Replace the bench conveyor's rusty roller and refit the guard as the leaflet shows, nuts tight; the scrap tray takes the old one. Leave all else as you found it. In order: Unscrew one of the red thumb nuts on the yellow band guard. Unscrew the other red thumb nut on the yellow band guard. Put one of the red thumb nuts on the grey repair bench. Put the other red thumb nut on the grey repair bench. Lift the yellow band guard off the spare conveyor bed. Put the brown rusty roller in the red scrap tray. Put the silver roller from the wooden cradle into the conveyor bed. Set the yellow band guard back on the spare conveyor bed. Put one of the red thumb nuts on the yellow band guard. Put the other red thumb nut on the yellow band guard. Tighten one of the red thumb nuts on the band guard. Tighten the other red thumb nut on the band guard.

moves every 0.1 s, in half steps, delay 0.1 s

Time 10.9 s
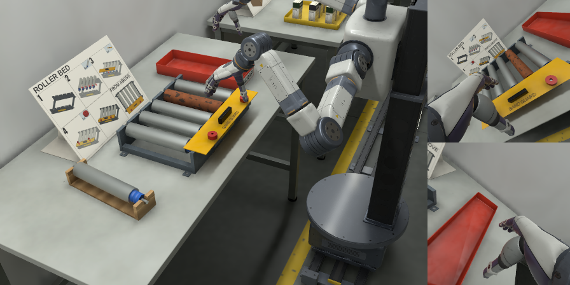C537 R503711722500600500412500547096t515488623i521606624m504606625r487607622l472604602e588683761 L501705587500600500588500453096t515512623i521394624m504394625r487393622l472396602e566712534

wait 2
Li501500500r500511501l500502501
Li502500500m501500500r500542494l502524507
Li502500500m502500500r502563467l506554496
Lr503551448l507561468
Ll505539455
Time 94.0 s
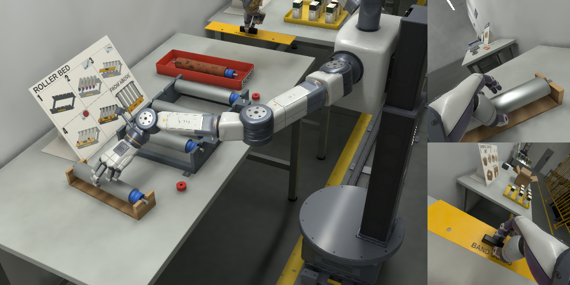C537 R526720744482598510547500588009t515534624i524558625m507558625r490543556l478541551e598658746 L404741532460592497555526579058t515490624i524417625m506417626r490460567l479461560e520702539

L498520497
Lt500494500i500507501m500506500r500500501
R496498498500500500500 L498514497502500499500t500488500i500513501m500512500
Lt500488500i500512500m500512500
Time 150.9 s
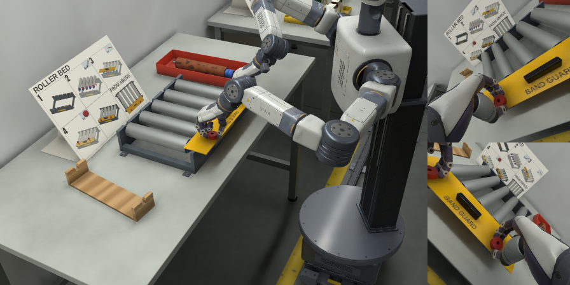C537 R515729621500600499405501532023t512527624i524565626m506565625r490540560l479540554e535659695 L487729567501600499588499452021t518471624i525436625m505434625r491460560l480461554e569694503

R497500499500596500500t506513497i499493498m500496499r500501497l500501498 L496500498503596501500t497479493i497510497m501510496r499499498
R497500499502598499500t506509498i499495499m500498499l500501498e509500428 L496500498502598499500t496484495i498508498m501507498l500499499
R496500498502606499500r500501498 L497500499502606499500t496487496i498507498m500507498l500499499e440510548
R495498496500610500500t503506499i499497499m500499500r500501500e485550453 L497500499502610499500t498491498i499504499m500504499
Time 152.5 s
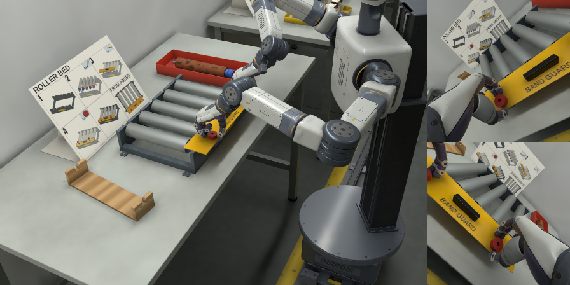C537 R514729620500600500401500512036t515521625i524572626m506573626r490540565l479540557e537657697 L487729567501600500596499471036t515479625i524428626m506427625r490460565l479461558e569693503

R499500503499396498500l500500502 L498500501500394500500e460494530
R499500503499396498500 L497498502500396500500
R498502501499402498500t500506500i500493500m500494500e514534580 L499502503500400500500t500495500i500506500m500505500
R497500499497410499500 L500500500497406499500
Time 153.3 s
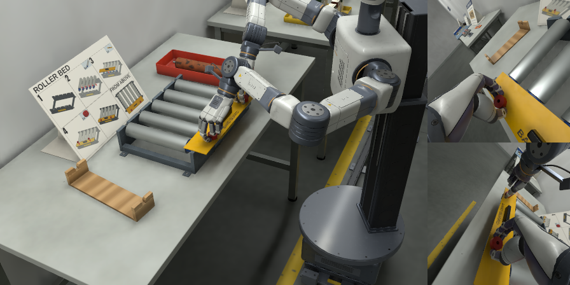C537 R514729621500600500441500419026t516526625i524567626m506567625r490540566l478540559e539668722 L486729568499600500573500569027t515475625i524434626m506432626r490460566l479461559e554688518

R499500498500590500500t503532487i497482494m500486494 L502500496499590498500t506455477i497522491m499521489
R497500499500600500500t505536484i497480493m500484493r500500497 L499500498499600498500t503459480m499519491r500500497l501499497
R497500499501604502500t505534485m499485494r500500497l500500498 L499500498502604499500t502458479i497523491m499520491r500500497l501500497
R496498498503604501500t505531488i497482494m499487495r500500497l500500498 L499500498503602501500t501461481i496522492m501518492r500500497l500500498
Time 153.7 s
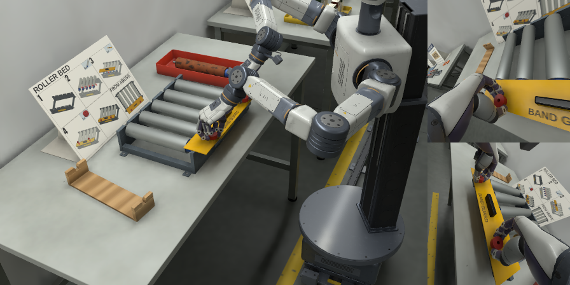C537 R515730620500600500402500482022t514528624i525565625m506565624r490540562l479540556e536662707 L487730567501600499600499500021t518471624i525435625m504435624r490460562l479460556e566692506

R496500500502602499500t505527490i497485495m499489496r500500497l500500498 L497500499501600502500t500466485i496518494m501516493r500500497l500500498
R496500500500598500500t505523492i497488496m500492497r500500497l500501498e499480406 L497500499501596502500t499471489i497515496m501513495r500499497l500500498
R496500500502598499500t505518495i498491497m501494498l500501498e504480407 L497500499502596499500t498477492i498512496m500511496l500499498
R496500500502596499500t504516496i498492498m501496499r500501498l500501498 L497500499502596499500t497481494i498511497m500509497r500499498l500499498
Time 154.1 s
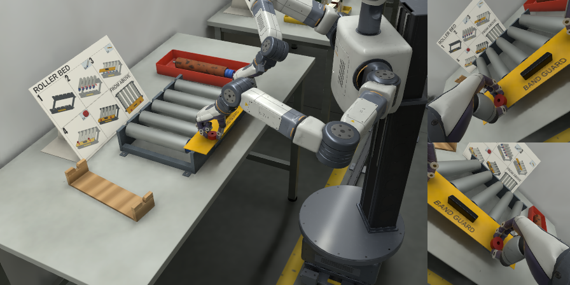C537 R515730620500600499411501545023t514527624i524565625m505565624r491540559l479540553e535659692 L487730567500600499580499440022t517472624i524434625m505434625r490460559l479461553e570695503

R498500501502598499500t504515496i499493498l500501498 L497500499502598499500t497484495i498509497m501508497r500499498
R498500501502604499500t505515496r499501499e502508432 L497500499502604499500t497486496i498509498m501507498l500499499
R497500499502608499500t503510498i499495499m500497499r500501499e487538450 L497500499502608499500t498490497i499506498m500505498
R497498499500612500500t501503500i499499500m500499500r500499500l500500501e477560467 L498500501502612499500t500497499i500502499m499502499r500500501
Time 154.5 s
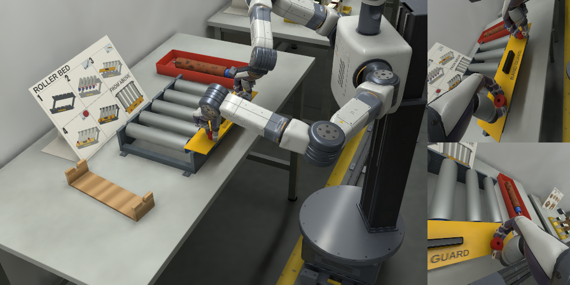C537 R515730620499600499474500597024t514526624i524566626m506566625r490541557l478542551e534662674 L487729567500600499510499400024t515472624i524434625m506433625r490459557l478459551e558699512

R497500502501592497500t500498500i500501500m500501500r500499501 L497500502502594499500t501501500i500499500m499500500l500501501
R498500501501510497500t500497500i500503500m500503500 L498500501502512499500t501503500i500497500m500497500
R501500497500432500500t501495500i500506500m500505500r500500501l500499501e511468512 L502500499500434500500t499506500i500495500m500494500e544500449
R504498495500398500500t502496500i500506500m500507500r500500502l501498503e528432521 L505498497500398500500t498506500i499494500m501496500r500502503l501501503
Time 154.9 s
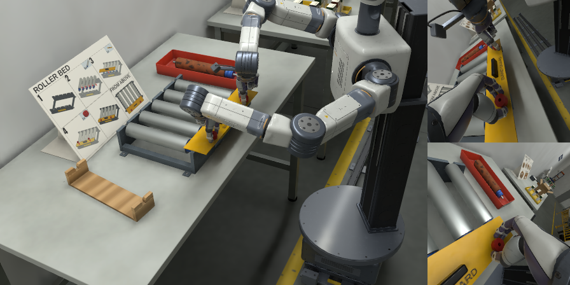C537 R514730620500600499487501599031t513522624i524569626m506569625r490540558l478541553e533664673 L486730567500600499496499400031t517476624i525430625m505430625r491459558l478460552e555699515

R504498500500392500500t502498500m500503500r500501505l500500503e527436535 L503496501500392500500t499503500
R499500503500396500500t501500500l500500503 L500500504502396499500i499499500r500501506
R498500504500404500500r500500504l500500503 L499500505503402501500t499499500r499499504l500500502
R498500501500406500500t500501500r500499503 L499500503501404502500i500501500m500499500r499499503
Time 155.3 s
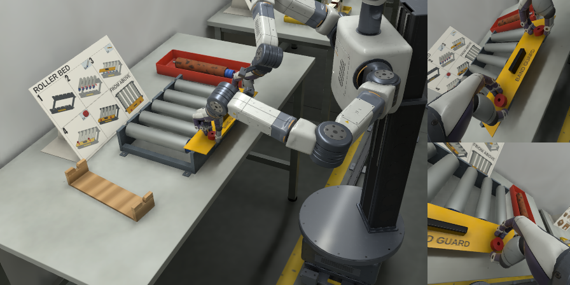C537 R514730620500600500427500569037t515520624i524572626m506572625r490541563l478540556e536656679 L486730567501600499559499419037t516479624i524427625m506428625r491461562l479461555e566697506

R502500499500408500500r500500502 L502498499501408502500r500500502l500500502
R502500499500408500500r500500502l500500501 L501500502500408500500r500500502l500500502
R500500500499404498500l500500501e507516595 L499500503500402500500e477496516
R499500503499398498500 L497500502500396500500l500500502
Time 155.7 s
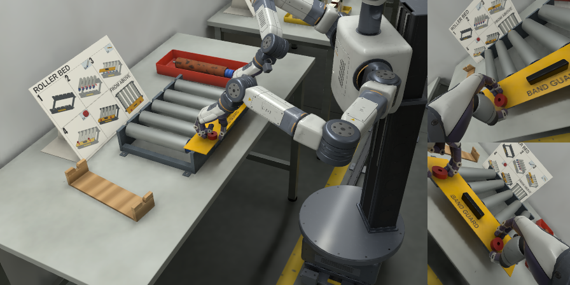C537 R514729620500600500400501495036t515521624i524572626m506572625r490540566l478540558e537657701 L487730567500600500599500486036t515479624i524427625m506427625r490460566l478461558e568694504

R499500503500398500500 L498500501500394500500
R499502503500400500500t500505500i500494500m500495500l501499501e513536583 L500500500500396500500t500496500i500505500m500505500
R498502501499410498500e514528564 L498500501499408498500
R497500499497418499500t500505500i500494500m500495500 L500500500499418498500t500496500i500505500m500505500e446482559
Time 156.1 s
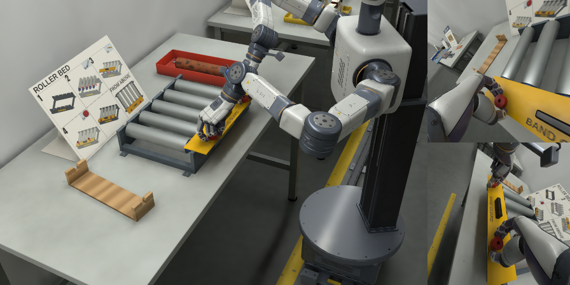C537 R515730621500600502423501436031t515523624i524570626m506570625r490540566l479539559e539663716 L486729567499600501587500550032t515477624i524430625m506430625r490460566l478461559e560692511

R497500499497436499500t500505500i500496500m500496500 L500502500499434498500t500499500i500505500m500505500e459480549
R497500499497468499500t501517495i499491497m500493497r500500499l500500499 L500500500499466498500t501489498i499505499m500505499r500500499
Rt504535486i497482494m499485493r500500497l500500498 L502500499498490497500t503469489i498514495m499513494r500500497l501500498
Rt505543479i496477491m499482491l501500497 L502500499t506454477i497522491m499521489
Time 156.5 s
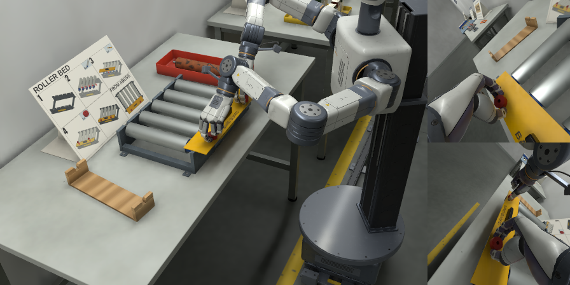C537 R514730620499600500452500412024t516526624i524566625m506565625r490540566l479539559e539669722 L486729567499600500563500578025t515474624i524434625m506433625r490460565l478461559e552689520

Rt504539481i497480492m500484492r500500497 Lt506455476i497523491m499522489r500500497l501499497
R499498498499516498500t506545476i496475490m500481491r500500497l501501497 L499500498500516500500t507453474i496525490m499524488r500500497
R499498498501548497500t505544477i496476490 L499498498500546500500m499525488l501500498
R499498498502572499500t505541480i497477491m499483492r500500497l500500498e499466466 L499498498500572500500t507456477i496524491m498523489r500500497l500500498e544502452
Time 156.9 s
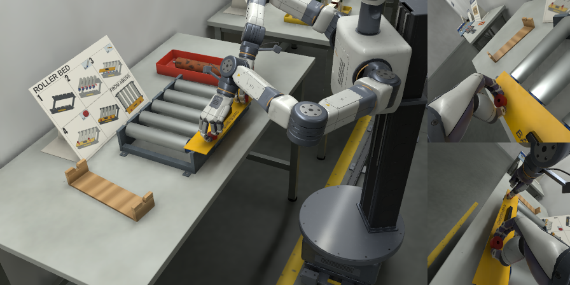C537 R514730620501600500439500421022t515528624i522566625m505564624r491540561l479540555e539666721 L487729567500600500573500568023t514472624i524435625m509434625r490460561l479460556e554690517

R499498498501588502500t504538482i498478492m500484493r500500497l500500498 L499498498502588499500t506458479i497521492m496521490l500500498
R497496499500598500500t503536484i498480493m500486494l500500498 L499498498502598499500t504463483i498519493m498518492r500499497l500500498
R496496498500602500500t503531487i497483494m500488495r499501497l500501498 L499498498501602502500t502469488i498515495m500515494r500499497l500499498
R497496499501604502500t503529489i498484495m500489496e492460398 L500498500501602502500t502472490i498514496m500513495l500499498e547514461
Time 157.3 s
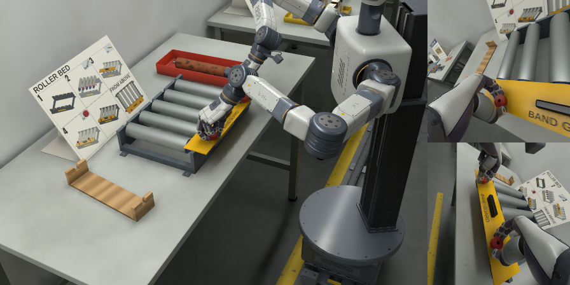C537 R515730620501600500403501477022t514528624i524566625m505565624r490540558l479540553e538659707 L487729567501600499600499505022t517472624i525435625m506435625r490459558l479460553e565693506

R497496499503602501500t503527490i498486495m500490496l500501499 L500498500501602502500t500475491i497512496m500511496r500499498
R497496499502600499500t504526490i497487496r500501499l500501499 L500498500503600501500t498477492m500510496l500499499
R497496499500592500500t504526491i497488496m500491496 L501498502503590501500t495477492r500499499l500499499
R498496501501568502500t506527490i497487496m500490496r500502499e502494436 L500498504501568502500t494473490i498518495m500512495r499498499
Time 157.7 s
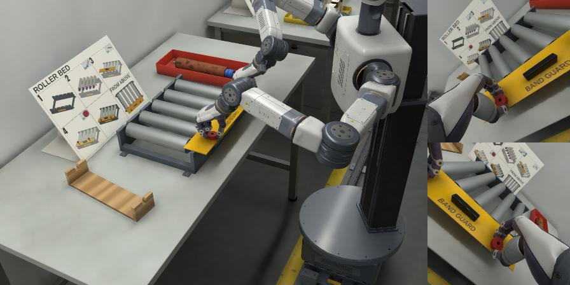C537 R514730620501600499412501547023t512527624i524565625m506565624r490541557l478541551e537655688 L486729567500600500579500439022t522472624i523433625m505436625r490458556l478458551e569696503

R501500502500466500500t506530488i498486495m500489495 L501500502500468500500t492470488i498519494m500513494
Lt490470488
Lt490470488
Rt504529489i497484495m500489496
